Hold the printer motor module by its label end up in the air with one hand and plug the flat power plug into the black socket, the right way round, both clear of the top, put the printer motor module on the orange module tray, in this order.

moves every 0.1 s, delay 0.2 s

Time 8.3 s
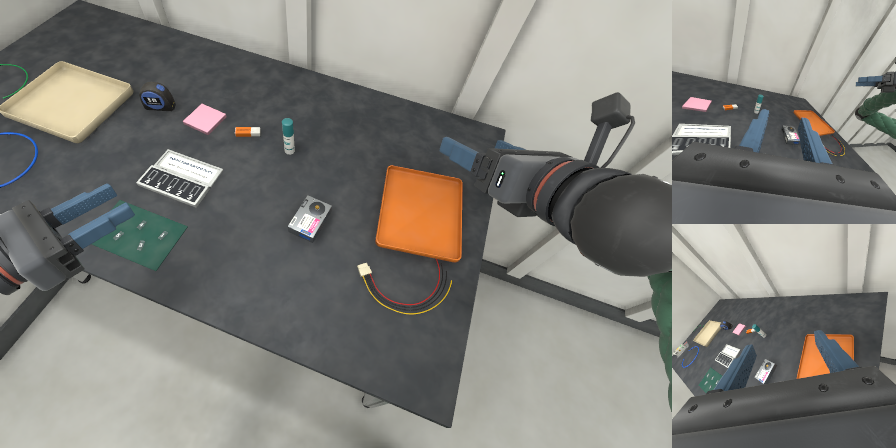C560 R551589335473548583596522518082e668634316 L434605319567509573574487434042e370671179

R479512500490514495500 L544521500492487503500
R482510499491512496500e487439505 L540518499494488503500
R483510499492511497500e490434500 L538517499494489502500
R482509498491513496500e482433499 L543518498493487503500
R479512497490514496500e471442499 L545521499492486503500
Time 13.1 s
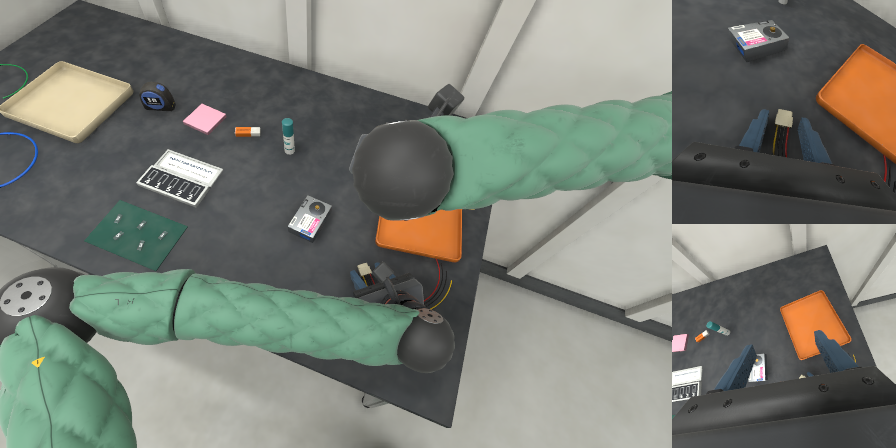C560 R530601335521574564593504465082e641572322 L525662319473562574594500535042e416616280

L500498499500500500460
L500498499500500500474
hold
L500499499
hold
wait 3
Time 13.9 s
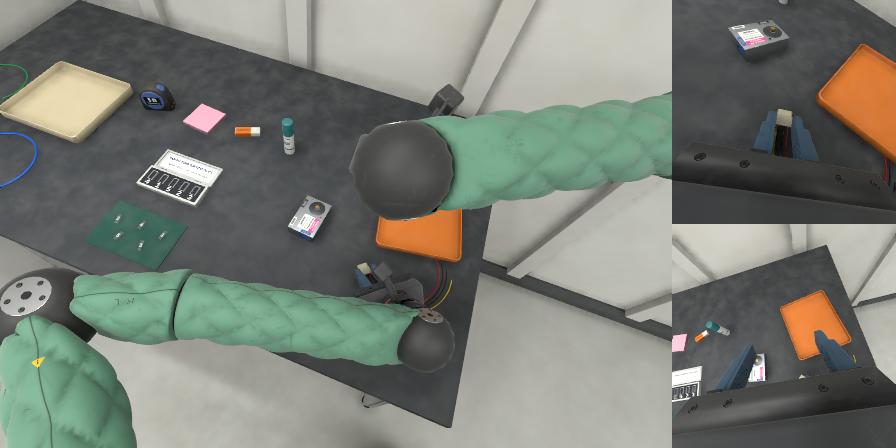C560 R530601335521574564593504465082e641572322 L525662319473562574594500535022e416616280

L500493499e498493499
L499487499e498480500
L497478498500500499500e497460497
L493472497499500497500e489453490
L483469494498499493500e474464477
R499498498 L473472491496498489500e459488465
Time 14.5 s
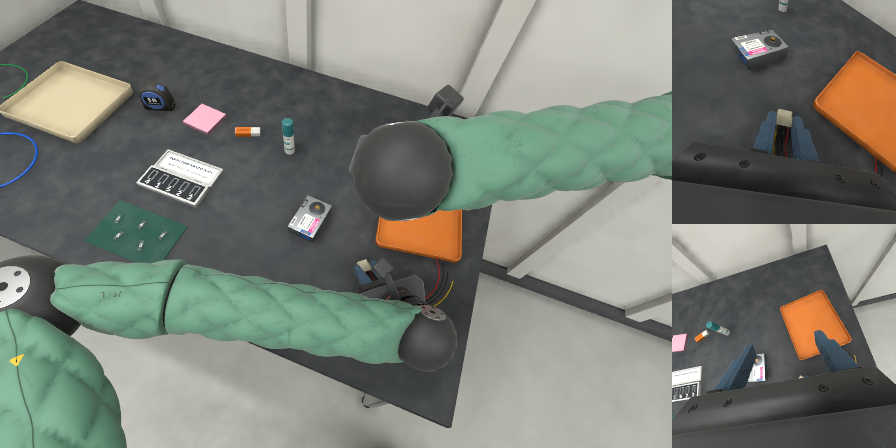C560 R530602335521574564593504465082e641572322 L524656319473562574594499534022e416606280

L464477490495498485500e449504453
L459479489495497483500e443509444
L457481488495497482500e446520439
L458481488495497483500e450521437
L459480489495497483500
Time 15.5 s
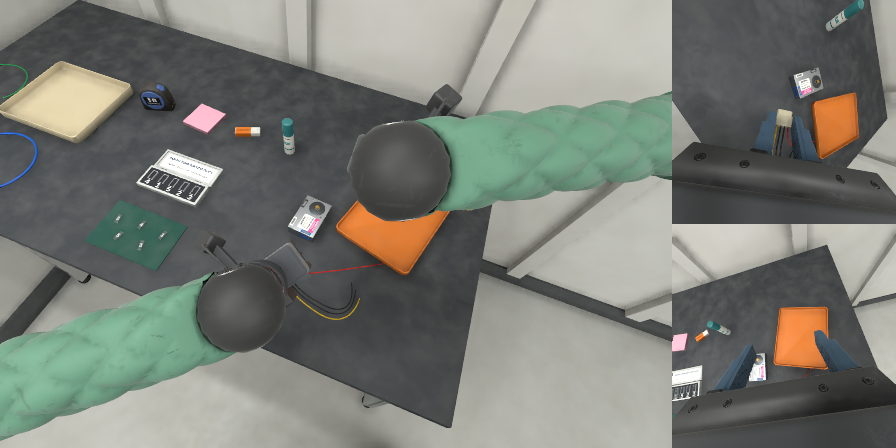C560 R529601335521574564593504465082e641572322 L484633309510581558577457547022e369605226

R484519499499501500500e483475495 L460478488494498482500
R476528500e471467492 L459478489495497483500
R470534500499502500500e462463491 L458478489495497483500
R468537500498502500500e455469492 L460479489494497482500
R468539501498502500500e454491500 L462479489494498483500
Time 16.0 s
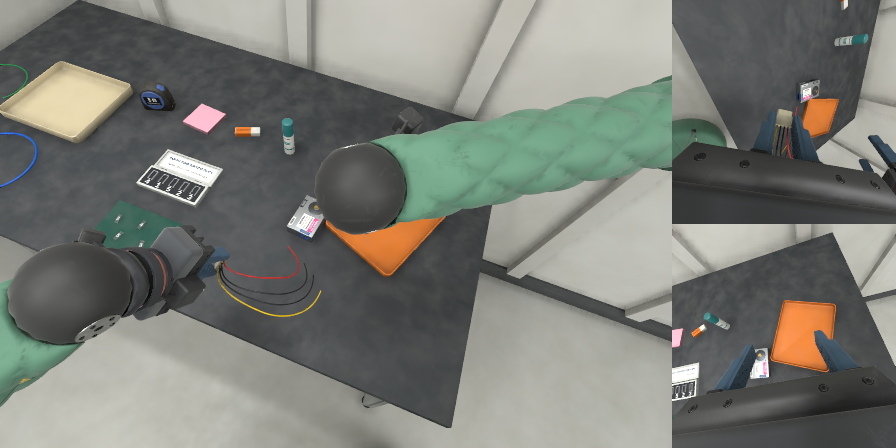C560 R519614336523574563593503463082e630557318 L459621304535580549556440557022e357606187

R469539501498502500500e455513508 L467480491496498486500
R468541501498502500500e454524511 L476485494497498489500
R468538500499502500500 L486490496498499493500
R470536500499501500500 L494494497499500497500
R473531499499501500500
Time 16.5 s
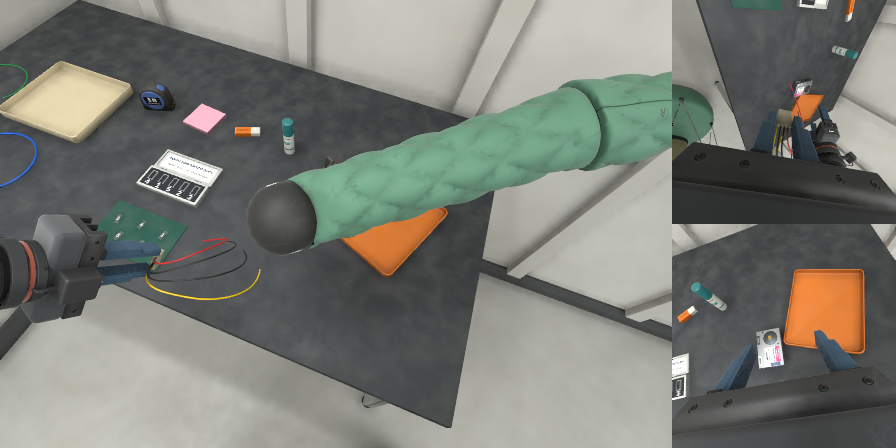C560 R503634337526576560591501459082e612557320 L443614301552573544539434564022e356607172

R481523499499501500500
R488514499
R495506499
hold
L501498499
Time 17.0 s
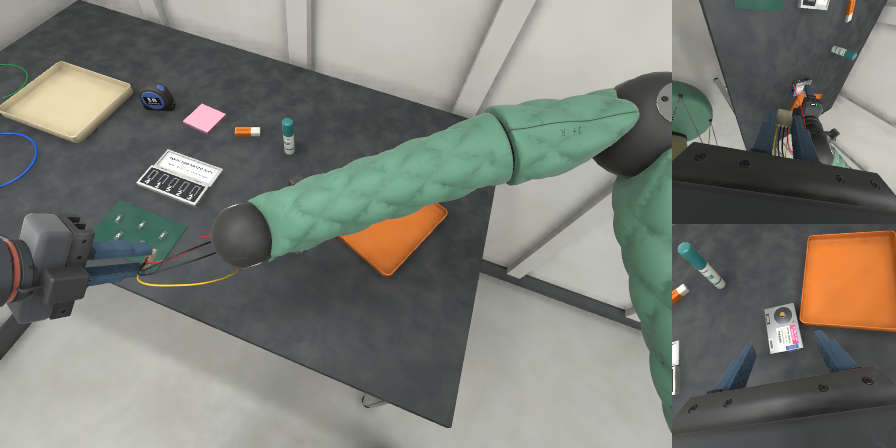C560 R491647338527577558590500457082e597567324 L442613300553573544538434564022e356608170

hold
hold
hold
R501498500 L502499500
R502498500
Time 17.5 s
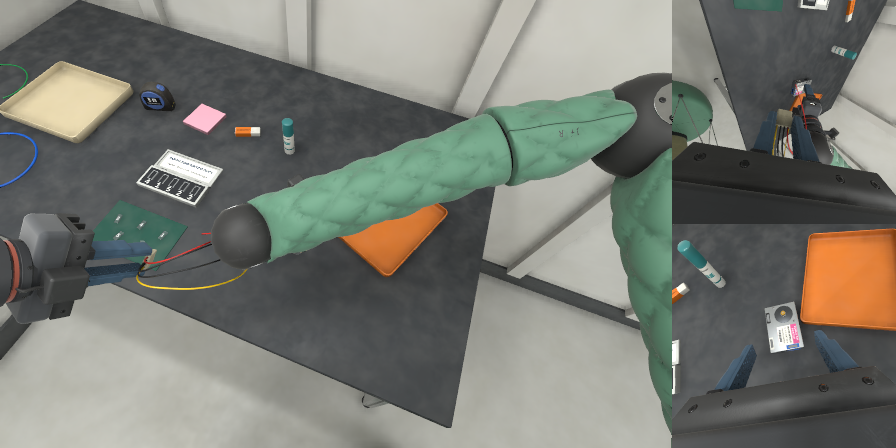C560 R491647338527577558590500457082e596567324 L442613300553573544538434564022e356608170

hold
hold
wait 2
R506500505501502500460
R513501511501504499460
R523503519502507498460e507503502
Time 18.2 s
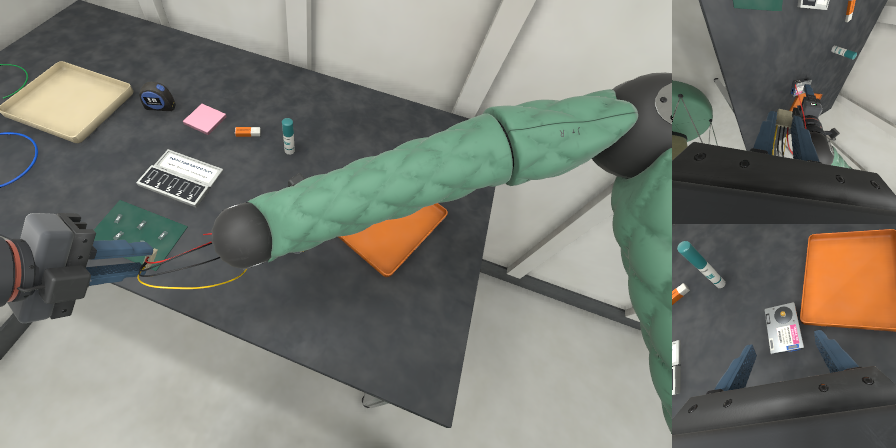C560 R491647338527577558590500457082e597567324 L442613301553573544538434564022e356608170

R530504525503510498467e511504503
R533504529503511498500e512505503
R534505531503511498500
R534505530504511498500
R534507529504511498500
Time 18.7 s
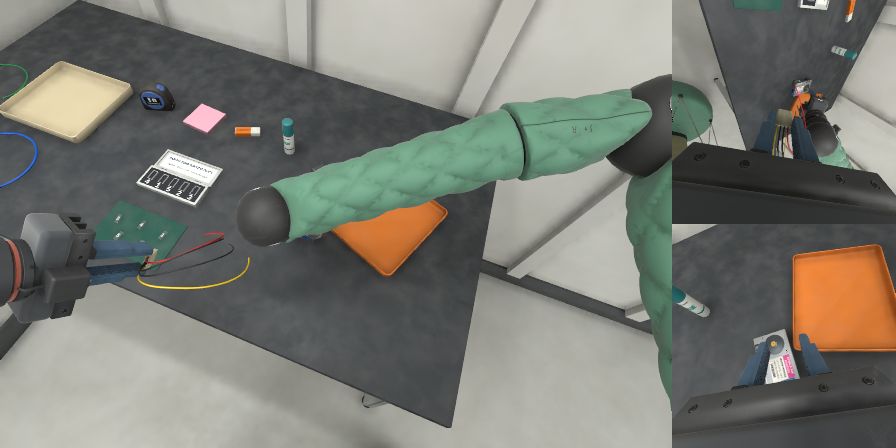C560 R504650349538574556584499445042e603567324 L442613301553573544538434564022e356607170

R527510523503508499500
R520515517502505499500
R513518511501503499500
R507517506
R504512502
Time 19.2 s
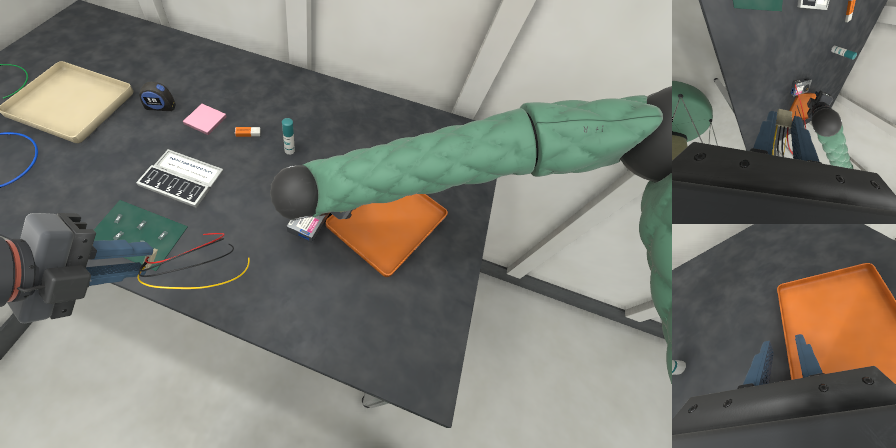C560 R520657362549569553573500432032e611573326 L442613301553573544538434564022e356608170

R502506500
R501501500 L502498499
hold
hold
hold
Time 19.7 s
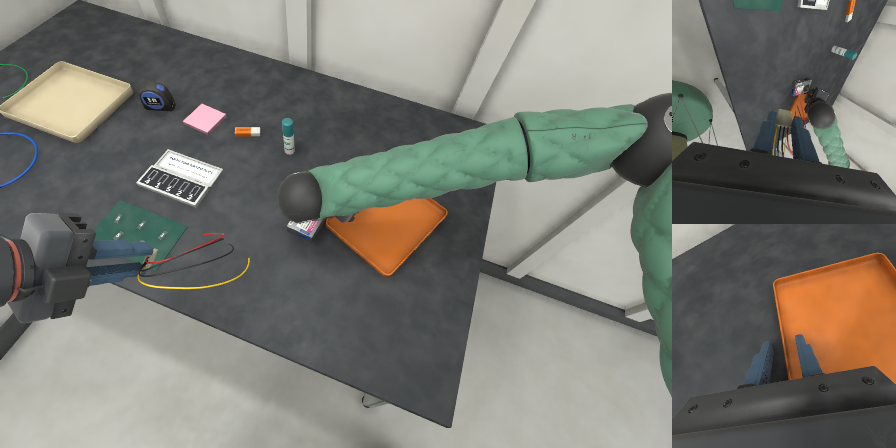C560 R521661364550569552573500431032e611575327 L442613301553573544538434564022e356608170

R501498499500500500468
hold
hold
hold
hold
hold
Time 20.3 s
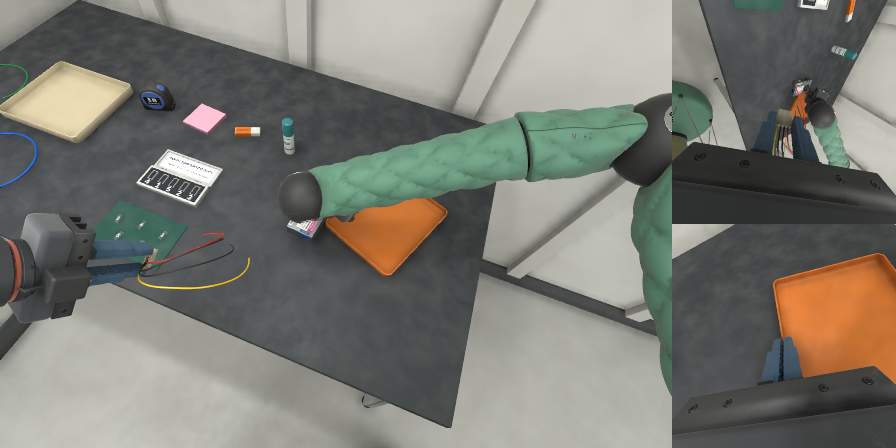C560 R521661364550569552573500432002e611575327 L442613301553573544538434564022e356608170

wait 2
R503499499500498501500
R506499498500495501500
R510499497500491500500e511496499
R514499495500488500500
R517499495500485500500
R518499494500483500500
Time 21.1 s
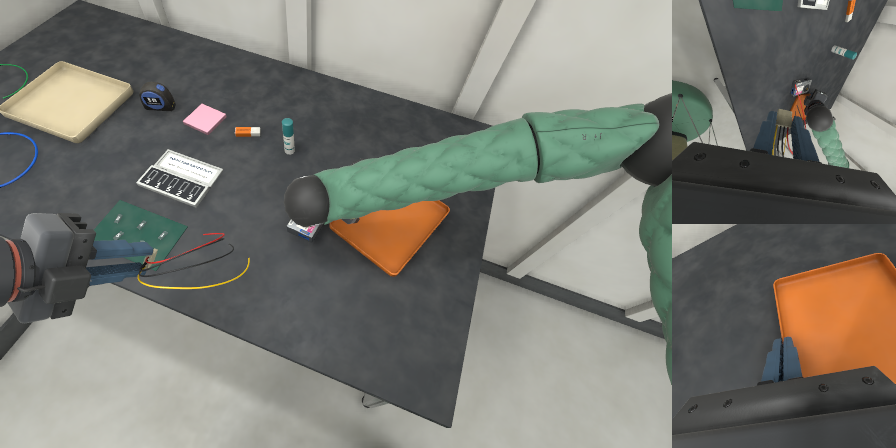C560 R523661363545569556578500437002e615573326 L442613301553573544538434564022e356608170

R519500494500482500500
R518500494500482501500
R517500494499484501500e531498495
R515500494499486500500
R511500495499490500500
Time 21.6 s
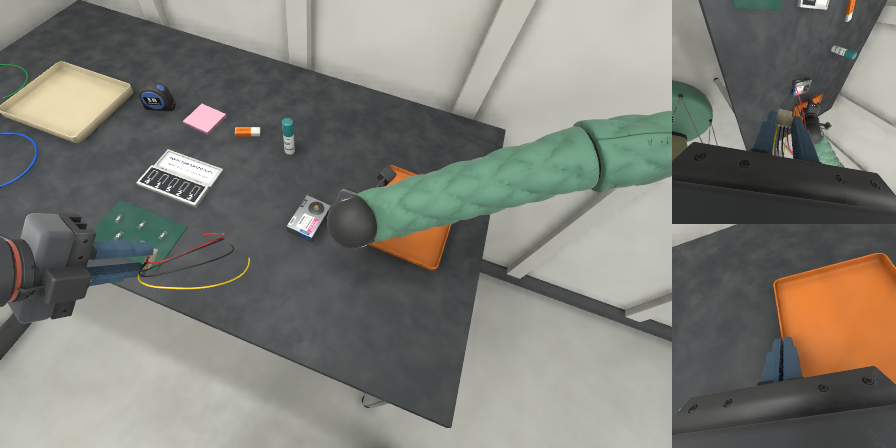C560 R531661360526569568593501464002e632570323 L442613301553573544538434564022e356608170

R508500497499494500500
R504500499499497500500
hold
hold
R501500500500500500540
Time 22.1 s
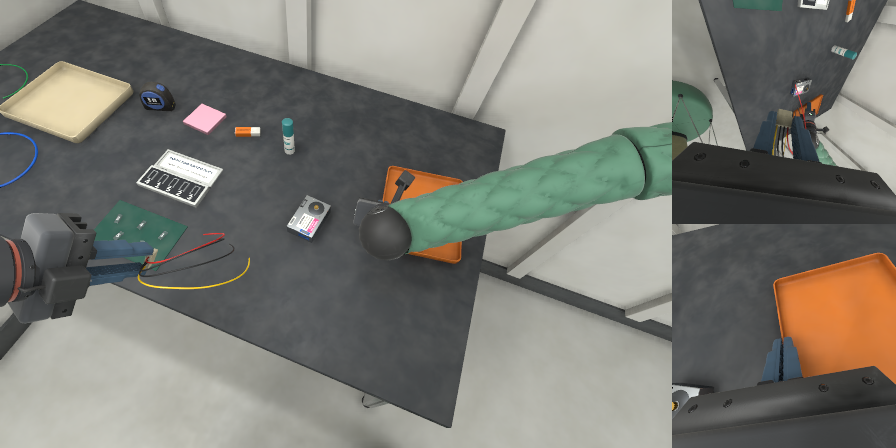C560 R536661358514569571598500480002e643569321 L442613301553573544538434564022e356608170

R502500500500500501540
R502500500499500501540
R501500500499500500540
R501500500500500500540
R501499500500500500540
R501498499500500500540
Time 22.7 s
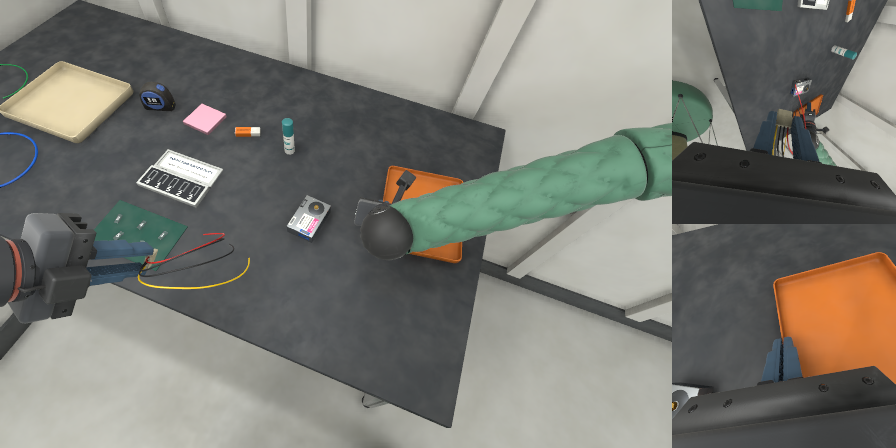C560 R536661358514569571598500480010e643569320 L442613301553573544538434564022e356608170

R501498499500500500531
hold
hold
hold
R501497499
R501492498
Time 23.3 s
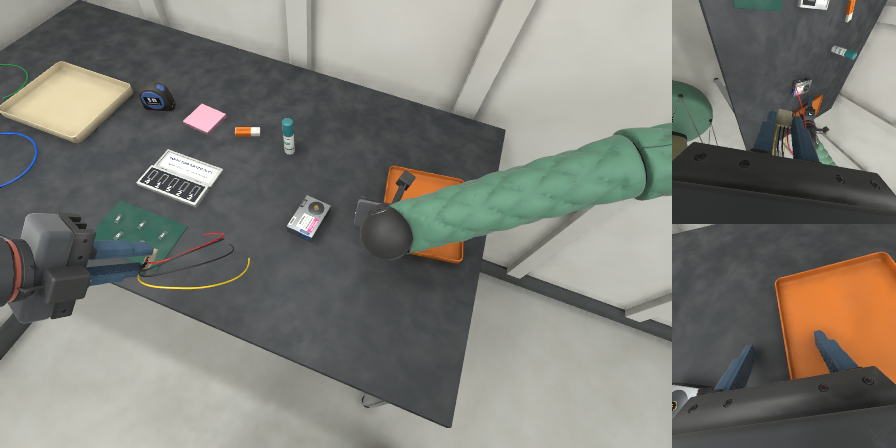C560 R536662358514569571598500481082e643569320 L442613301553573544538434564022e356608170

R500484496e498492498
R497477492499501501500e495489497
R491473488499502501500e489488498
R481476486499503500500e477491502
R470483483498505500500e462494505
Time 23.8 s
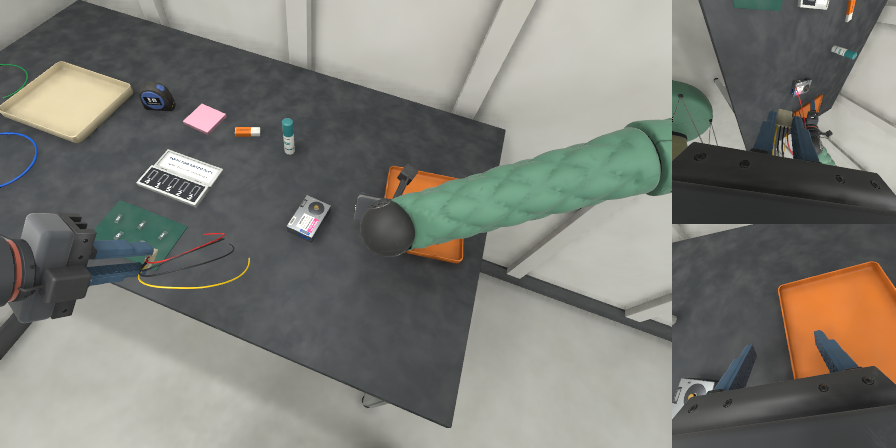C560 R534653355514570570598501479082e642564319 L442613301553573544538434564022e356608170

R461491481497507501500e450498507
R456496480497507501500e444502507
R454497479497507501500e443505506
R454497478497508501500e442507504
R455496480497507501500e445508502
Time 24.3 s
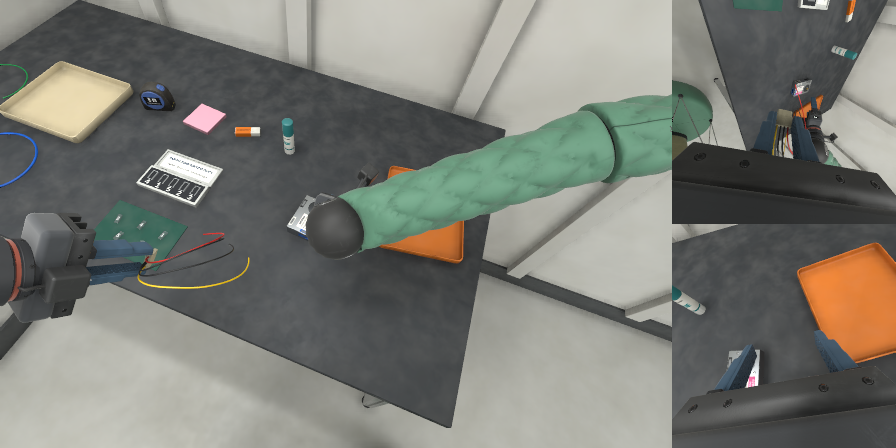C560 R515649347521573565595500470082e624561321 L442613301553573544538434564022e356608170

R458497481497506501500e449508500
R466498484497506501500
R478498489498504501500
R488498494
hold
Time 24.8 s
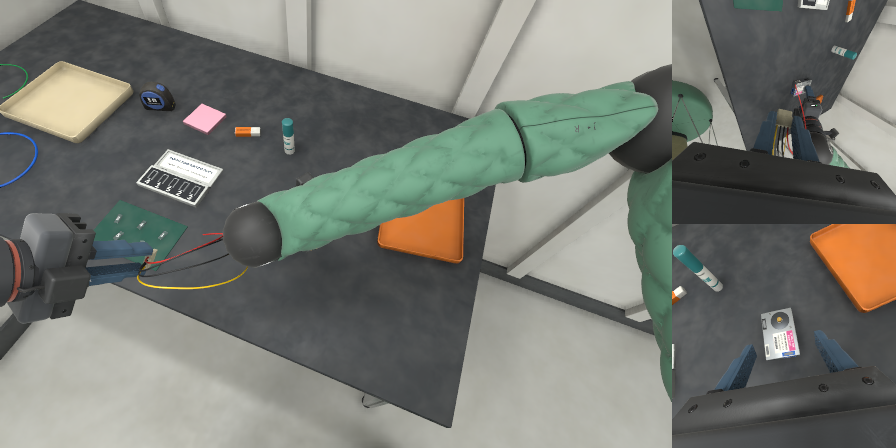C560 R492648338527577558590500457082e596564322 L442613301553573544538434564022e356608170

R500499498
hold
hold
R502505502
R504512505500501500500
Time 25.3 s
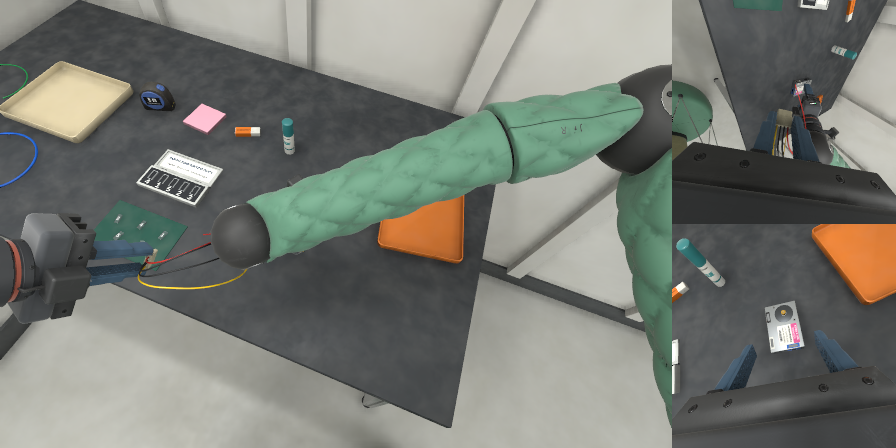C560 R491648338527577558591500457082e595564322 L442613301553573544538434564022e356608170

R505520509
R506525511
R505523509501500500500
R504518506
R503511503
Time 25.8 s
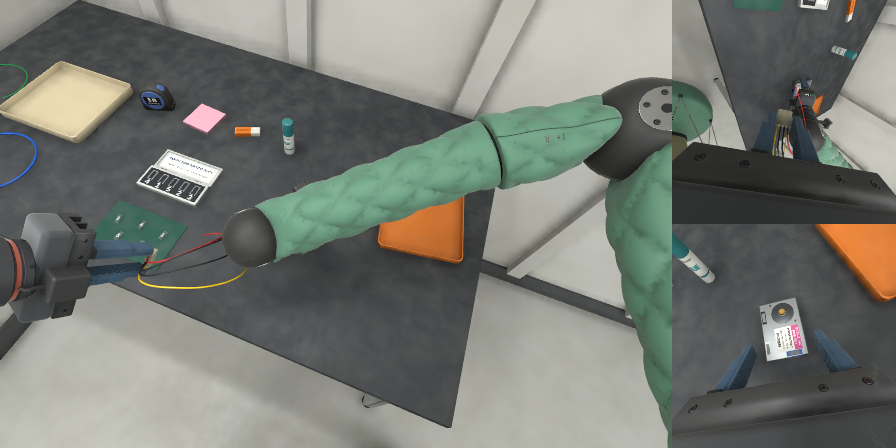C560 R493658342528577557590500457082e595569324 L442613301553573544538434564022e356608170

R502506501
hold
R501499500
hold
hold
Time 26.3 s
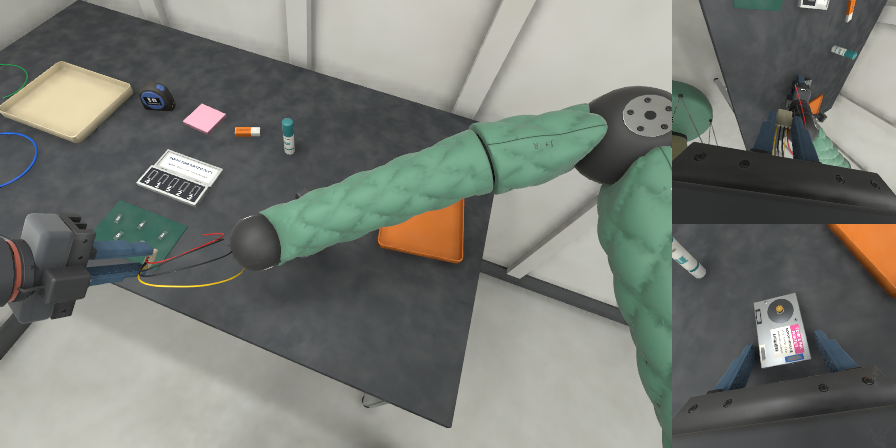C560 R493662343528577558590500457082e595573325 L442613301553573544538434564022e356608170

R501499499500500500460
R501499499500500500460
R501498499500500500460
R501498499500500500460
R501498499500500500490
R501498499500500500490
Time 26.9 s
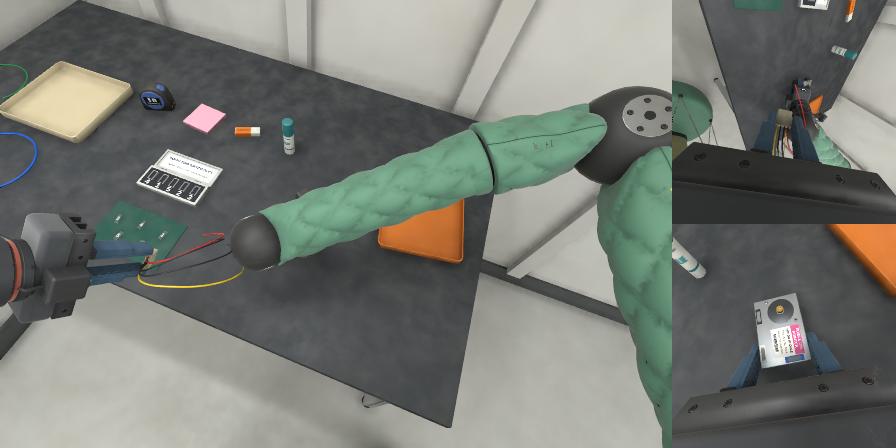C560 R493663343528577558590500457060e595573325 L442613301553573544538434564022e356608170

R501498499500500500490
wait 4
R501493500e496498499 L506497501499499498500
R501487499 L511495504498499495500
R503477499501499501500 L520492508498499492500
R505470499502498502500 L527490512497498489500
R510466499502495505500 L534487515496498486500
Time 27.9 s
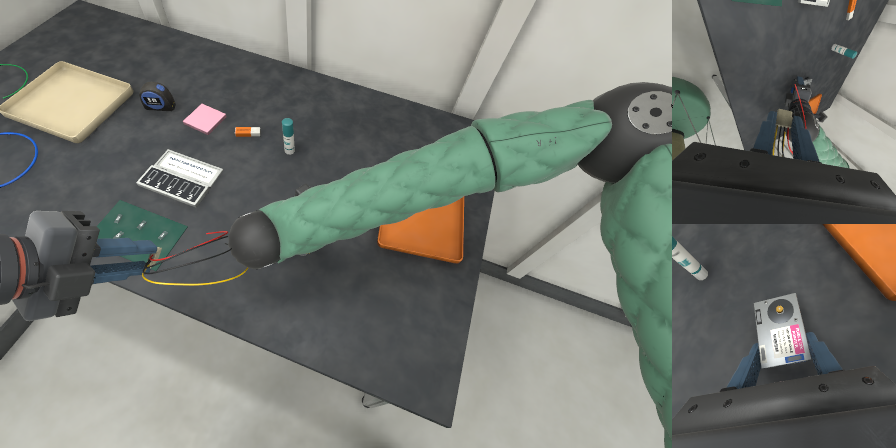C560 R493660343528577558590500457060e596570325 L445612302556571543535433566022e356608174

R514469499503491507500 L535486516496498485500
R518471499504488509500e541488498 L537486517495498484500
R520474498505487510500e545490497 L536486516495497484500
R521475497505486511500 L535486516496497485500
R521475497505486511500 L535486516496498485500
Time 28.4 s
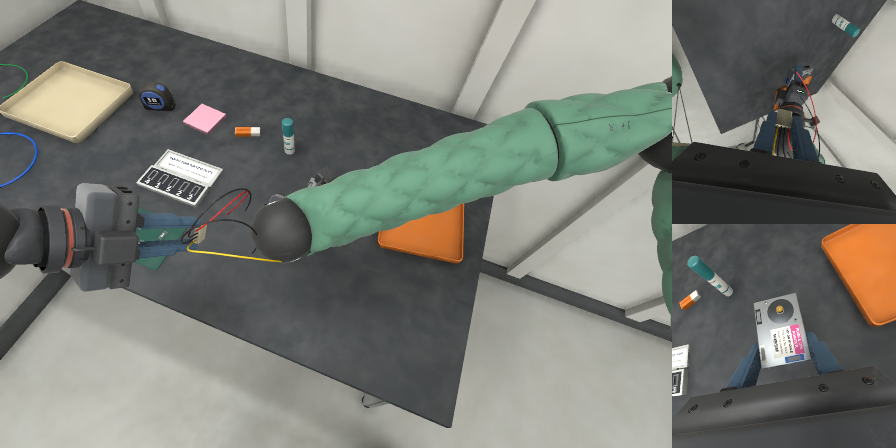C560 R500644343510575565595513471060e616561322 L463606310571559539514434573022e357609189

R521474497505486511500 L536486516495498484500
R521473497505486511500 L536485517495497484500e506505532
R522474497505486511500 L535485517496497484500e506505529
R522474497505486511500 L535485516496497484500
R522474496505486511500e557514486 L534486516495498484500
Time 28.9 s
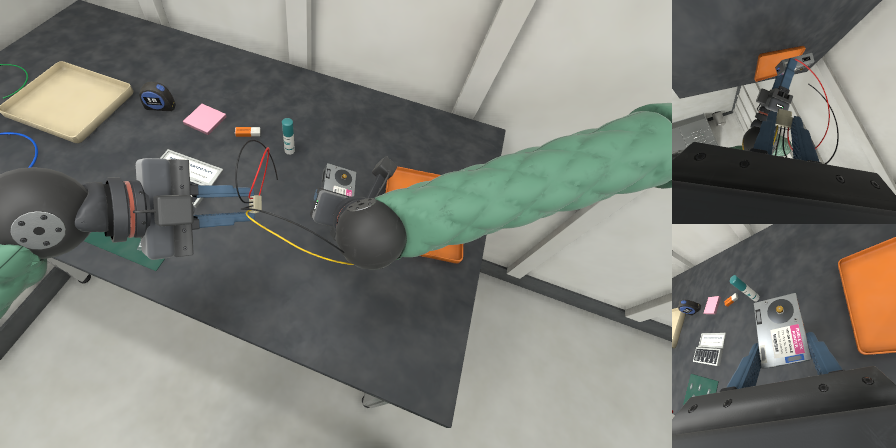C560 R510631341477567570594533499060e647562317 L482599318583541538493440580022e361611204

R522474496505486512500e556515483 L534486517495498484500
R521473496505486512500 L534486517496497485500
R522472496505486511500 L535485516496497485500
R523473495506486511500 L534486516496497484500
R522474495505486511500e548522476 L532488516496498485500
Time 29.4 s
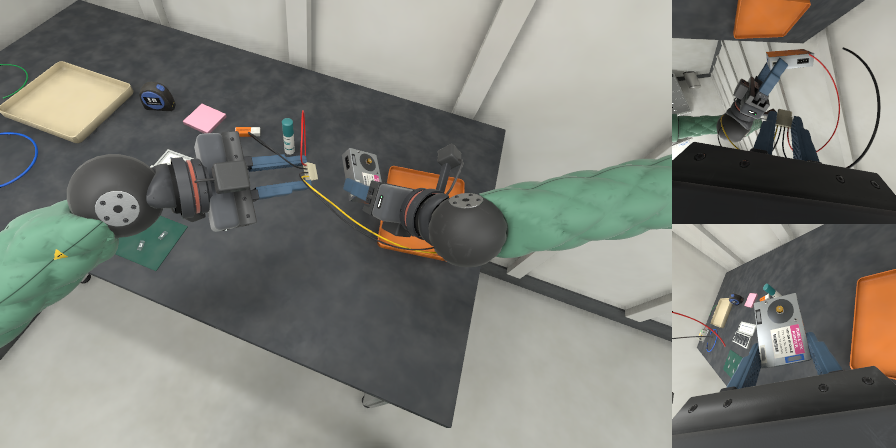C560 R520619339450554567584549523060e672568308 L498593326590522539475452584022e365613217

R520476496504487510500e542520477 L529492516497498488500
R517478496504489509500e535518480 L525498515497498492500
R512485497503492507500e522512486 L520504513499499495500
R507491498502495504500 L515508510500500498500
L509507507
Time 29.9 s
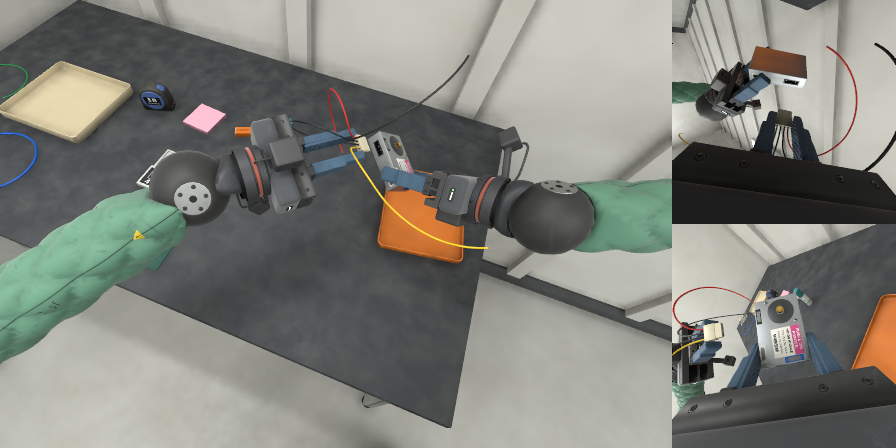C560 R531606336425536556564560548060e699579293 L516589335591504541462467586022e373616234

R500497498 L505505503
R499498498 L502502501
hold
hold
R500498499500500501500
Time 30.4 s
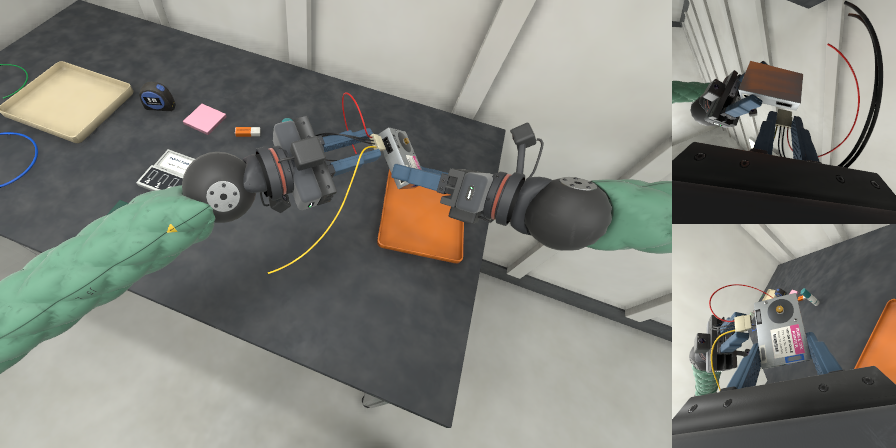C560 R533605336423534554562561550060e700579291 L520593338591503541462467586022e375617237

hold
hold
hold
hold
R499498498 L499498498
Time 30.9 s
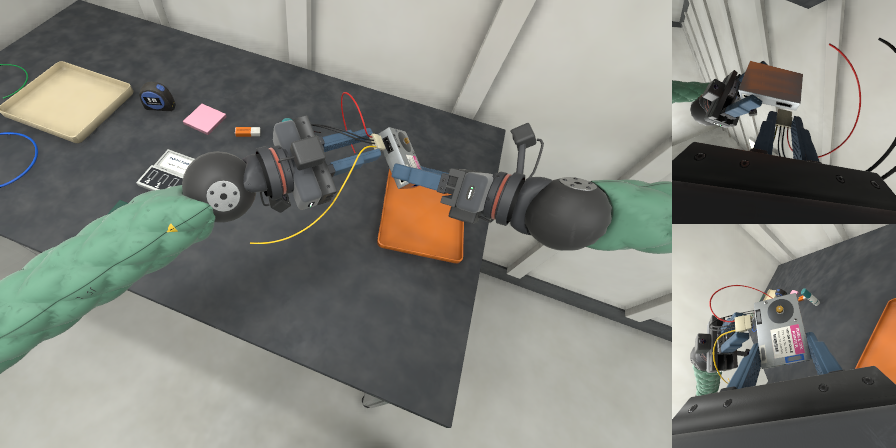C560 R533604336423534554561561550060e700580291 L520593339591503541462467586022e375617237

R498498498
L499498498
hold
L500499498
hold
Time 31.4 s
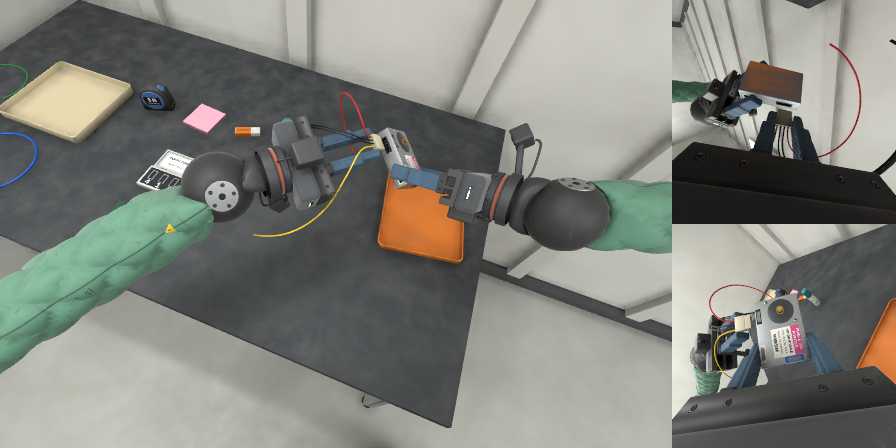C560 R532605336423534554561561550060e700580292 L519592338591503541462467586022e375617236

hold
hold
hold
hold
hold
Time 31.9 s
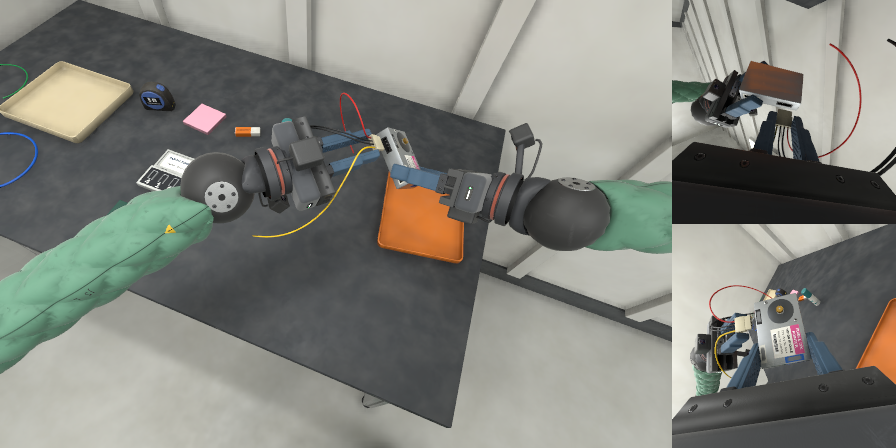C560 R532604336423534554561561550060e700580292 L519593338591503541462467586022e375617236

hold
hold
L503499499499500500500
L505500500
L505501501499499500500
L504501501
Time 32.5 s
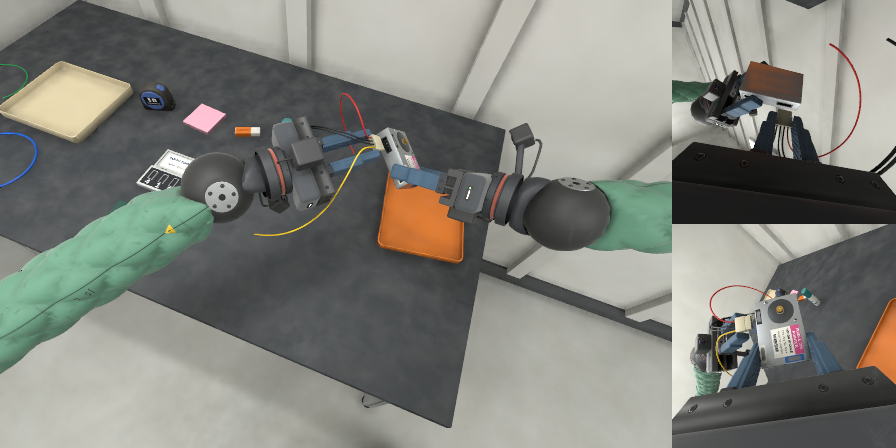C560 R532604336423534554561561550060e700580292 L520593338591503541462468587022e375616237

L503500500
L502500500
L502500500
L502501501500501500500
L503502502499501500500
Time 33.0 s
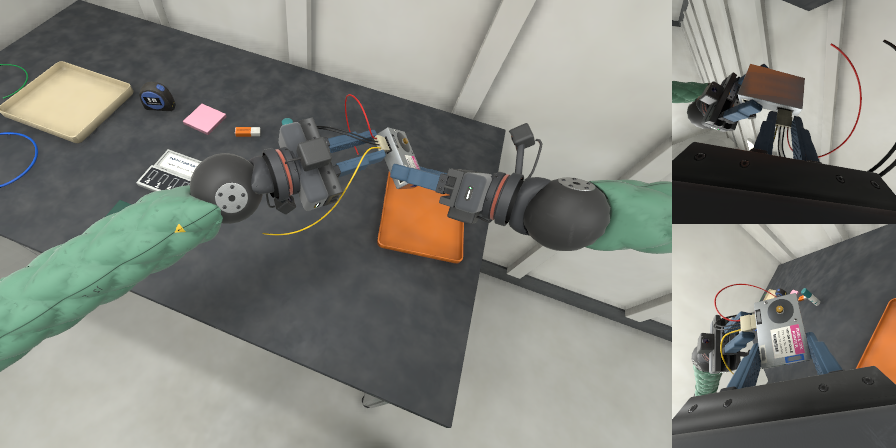C560 R532604336423534554561561550060e700580292 L522594339591503542461469587022e376615238

R499498498 L504503503498501500500
L505503503498501500500
L506504503498502500500
L507505504
L508506504498501501500
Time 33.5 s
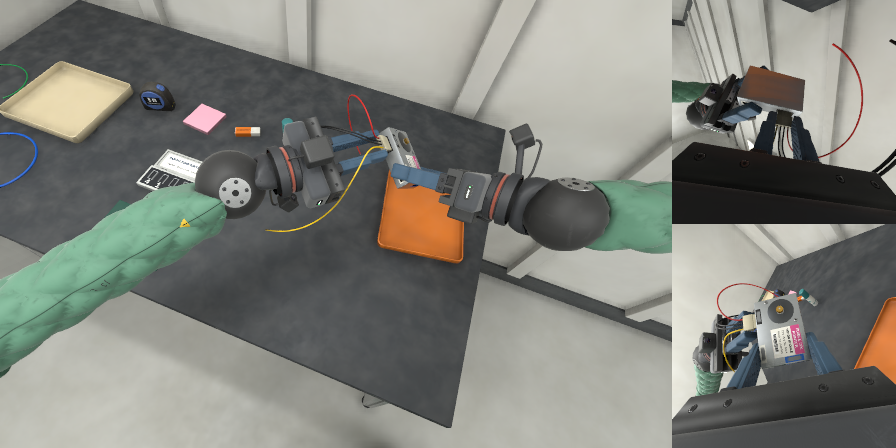C560 R533605337424535555563562548060e700580292 L523595341592504540463471588022e377618241

L508507505497501501500
L509507505
L508506504498501501500
hold
hold
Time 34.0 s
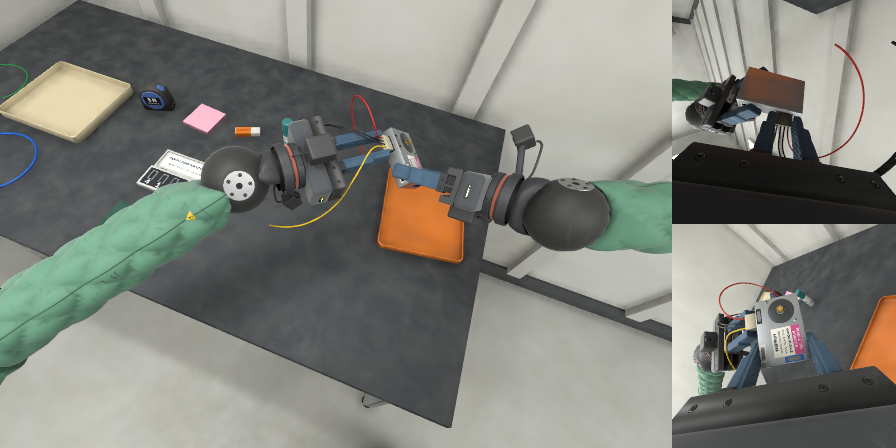C560 R534606337425536556564562545060e700579292 L524597342593504537465473590022e379620242

hold
hold
hold
L503502500500499502500
L501499498501498502500
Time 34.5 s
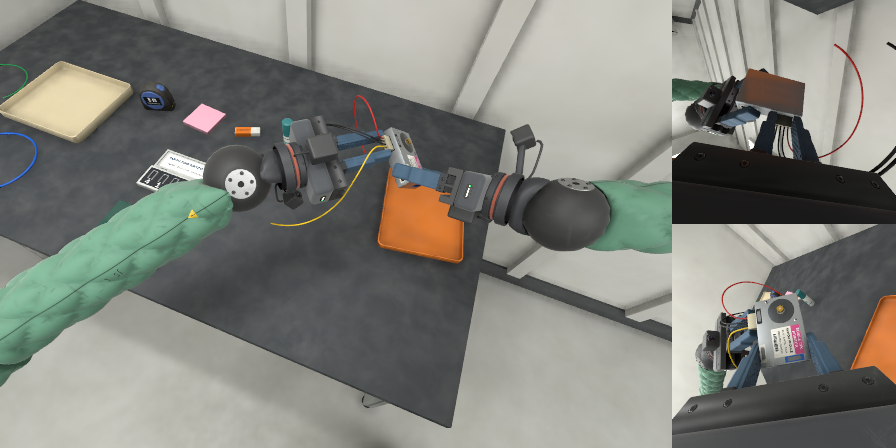C560 R534606337425536556564562546060e700579292 L525597342593504537466473590022e379621243

L499497497502497501500
L498496496502497501500
L497495496502497501500
L497494496502497501500
L497496497
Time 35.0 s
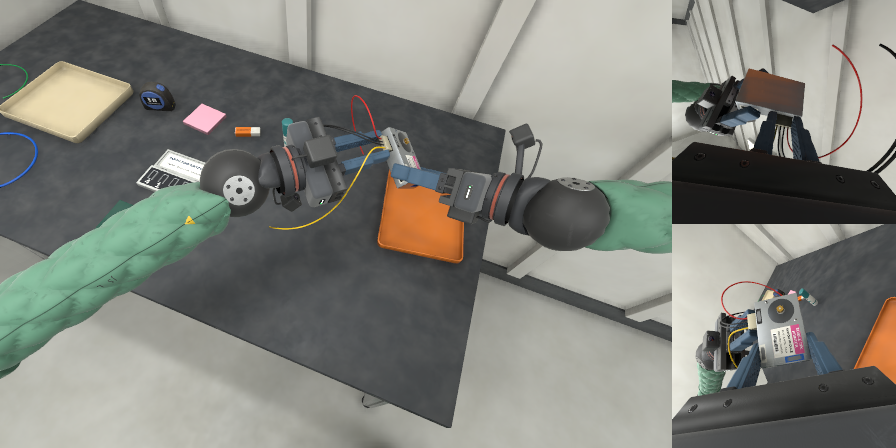C560 R532605336423534554562561549060e700580292 L523596341592504540463470588022e377616240

hold
hold
hold
hold
hold
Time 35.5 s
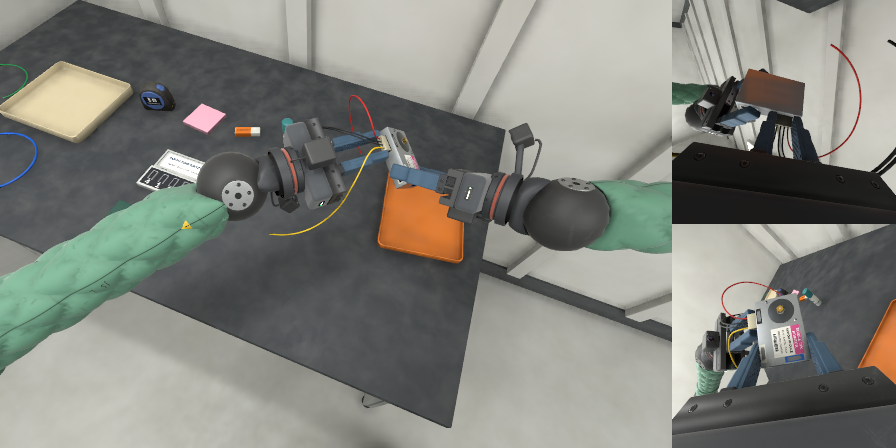C560 R532604336422533553561561551060e700580292 L523595340591504542462469587022e376614239

hold
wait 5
L500498498500500500500
hold
hold
hold
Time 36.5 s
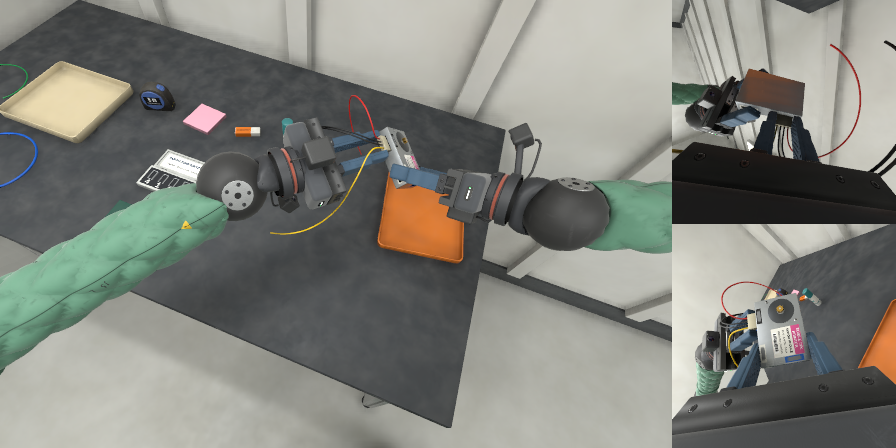C560 R532604336422533553561561551060e700580292 L523595340591504541462469587022e376614240

L499498499500500500510
L499498499500500500508
hold
hold
hold
L498498498501500499500
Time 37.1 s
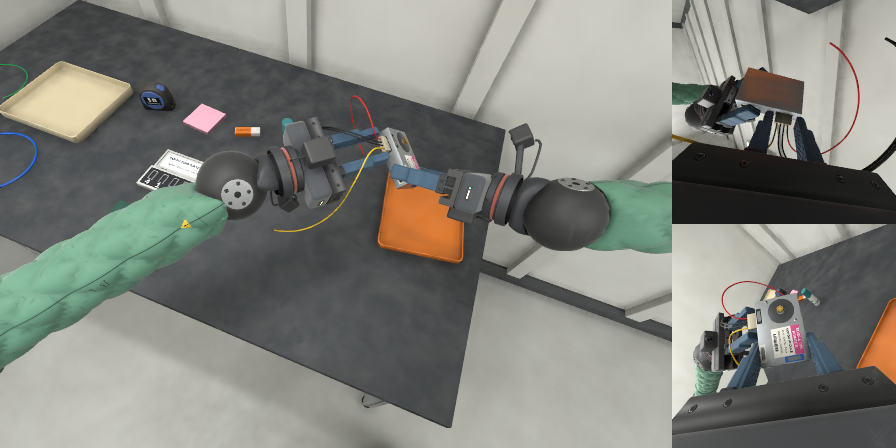C560 R532605336423534554561561550060e700580292 L523595340591505541462469587030e376614239

L495496496
L488494492
R500499499501500499500 L481492487
R503503500501500497500 L472493482
R508509503501500494500 L463492479501500500500
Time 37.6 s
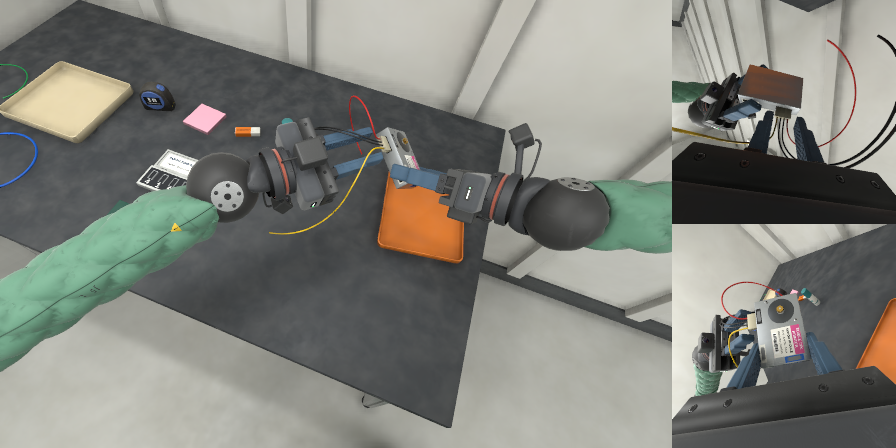C560 R532605336423534554562561550060e700579292 L518594338591504542461469587030e374616235

R515519508501500490500 L457494477
R520527512501500485500e501488495 L454495477
R524532514501500482500e500485495 L453497478500500500500
R526533515502500481500e498486496 L457497480
R527534515502501481500e496491499 L469498485
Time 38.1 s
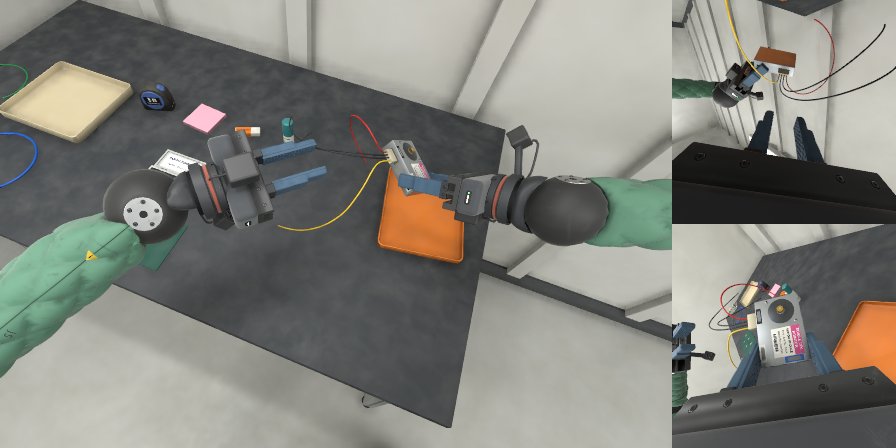C560 R541617341431549554573546551060e702575288 L495591328591503542461468587030e364623214

R527533515502501481500e494492502 L482498491
R527533515501500481500e492493504 L492499496
R527532514501500481500e491493505
R526534514502500482500e490496507
R524534512502500484500e493510510
